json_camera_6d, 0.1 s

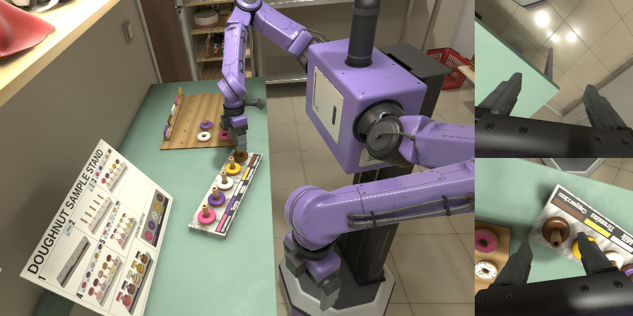R 3 -57 1116, 9 75 65, 37 58 -73, 70. L 141 244 634, 10 75 65, 50 52 -69, 94. Base. Camera 780, -10 -75 -65
{"right": {"position": [0.003, -0.057, 1.116], "rotation": [0.925, -0.307, 0.223, 0.368, 0.581, -0.726], "gripper": 0.070}, "left": {"position": [0.141, 0.244, 0.634], "rotation": [0.857, -0.396, 0.328, 0.505, 0.524, -0.686], "gripper": 0.094}, "base": [0.000, 0.000, 0.000]}

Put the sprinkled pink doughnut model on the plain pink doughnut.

{"right": {"position": [-0.019, -0.096, 1.147], "rotation": [0.911, -0.332, 0.244, 0.399, 0.566, -0.721], "gripper": 0.070}, "left": {"position": [0.141, 0.243, 0.634], "rotation": [0.857, -0.396, 0.328, 0.505, 0.523, -0.687], "gripper": 0.094}, "base": [0.000, 0.000, 0.000]}
